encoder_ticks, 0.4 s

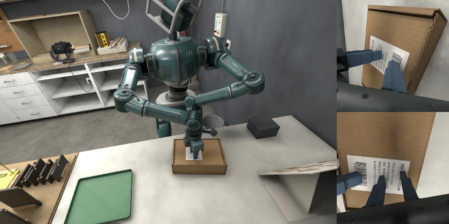R joints 84 12 -101 81 -95 77 -26, 475 -6 92, 1 -1 -100, 99 11 1, 29. L joints 82 17 -116 121 -155 82 19, 405 6 92, 67 -13 -73, -72 16 -68, 0. Torso joints 479. Base. Camera 926 -128 711, -79 4 -61, 13 99 -10
3006,2182,894,2969,973,2921,1751,29,2978,2239,725,3428,283,2980,2264,0,479,0,0,2048

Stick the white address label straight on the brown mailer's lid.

3027,2195,907,2992,992,2943,1755,34,3004,2251,748,3456,319,2991,2251,13,478,0,0,2048
